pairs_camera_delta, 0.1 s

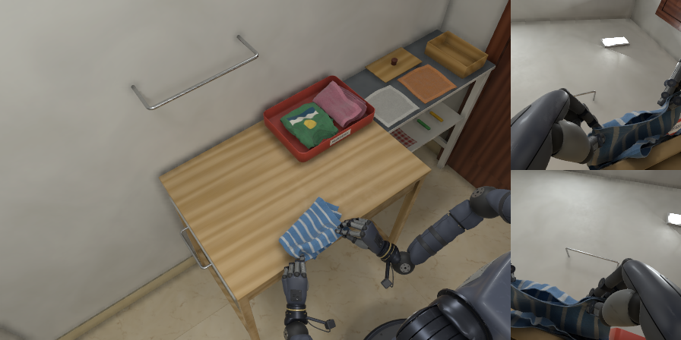R 274 199 1339, -87 -17 47, -21 -72 -66, 0, tips 15 43 125, 22 53 127, 2 49 125, -13 47 122, -28 49 109. L 147 281 1309, 12 -70 71, 13 72 68, 0, tips 15 -42 122, 16 -56 124, 7 -45 63, -10 -43 56, -22 -42 51. Base. Camera 2099, -8 -58 -81

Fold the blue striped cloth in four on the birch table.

R: position x=-1 y=-15 z=-14 rotation rx=-3.0 ry=+1.7 rz=-0.5 thumb thumb_x=+7 thumb_y=+44 thumb_z=-27 index index_x=-4 index_y=-27 index_z=-14 middle middle_x=+4 middle_y=-12 middle_z=-7 | L: position x=-2 y=-10 z=-11 rotation rx=-1.3 ry=+3.6 rz=-1.8 thumb thumb_x=+6 thumb_y=-35 thumb_z=-22 index index_x=+7 index_y=+34 index_z=-21 middle middle_x=+0 middle_y=+0 middle_z=+0 ring ring_x=+0 ring_y=+0 ring_z=+0 little little_x=+0 little_y=+0 little_z=+0 | base forward=+0 left=+0 turn_left=+0.0
